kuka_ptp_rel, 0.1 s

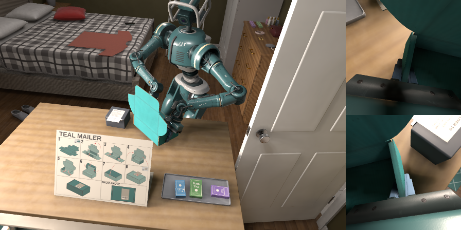R joints 72 -14 -97 72 45 -80 86, 459 170 60, 47 5 -88, 11 -99 0, 9. L joints 26 78 -46 114 51 -56 48, 445 395 59, 46 4 -89, 11 -99 1, 9. Torso joints 427. Base. Camera 1017 1157 973, -49 -62 -61, -81 58 7

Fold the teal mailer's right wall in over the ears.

R: PTP_REL {A1 -0.16, A2 0.03, A3 -0.11, A4 -0.13, A5 -0.12, A6 0.18, A7 -0.03}
R: GRIP(7.4)
L: PTP_REL {A1 -0.13, A2 -0.26, A3 -0.10, A4 -0.21, A5 -0.28, A6 0.23, A7 0.02}
L: GRIP(7.7)
